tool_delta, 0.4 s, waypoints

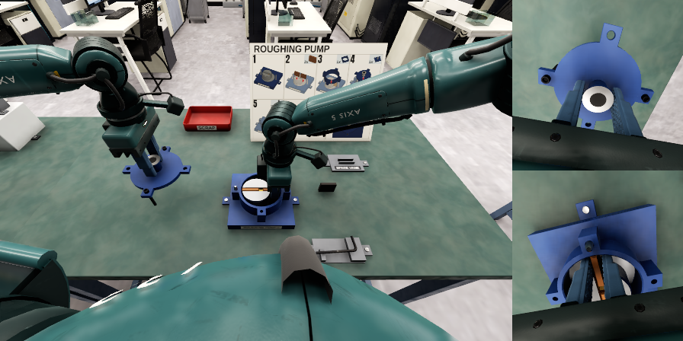R 47 434 311, 0 100 1, 0 1 -100, 14. L -226 335 312, 0 100 -2, -1 -2 -100, 34. Base. Head 10 49. Camera 487, 0 75 66, 100 0 0

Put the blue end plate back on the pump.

R500500479500500500508 L500500497500500500466 B500500500 E500500
